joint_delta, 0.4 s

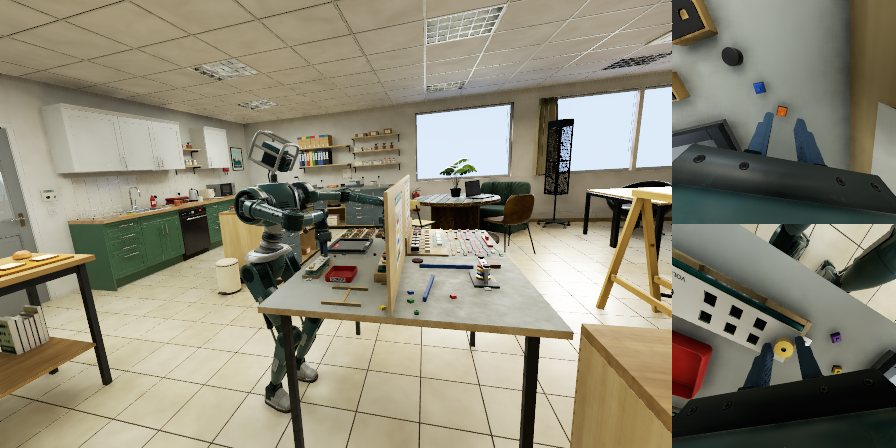R joints 81 17 -96 117 -102 86 50, 308 -2 56, 0 0 -100, -79 62 0, 31. L joints 76 65 -83 69 -94 82 -101, 495 496 51, 0 0 -100, 96 -27 0, 30. Torso joints 413. Base. Camera 1080 -1284 492, -47 87 -19, 88 46 -7

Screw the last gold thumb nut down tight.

R527498476499519471007500 B500500500
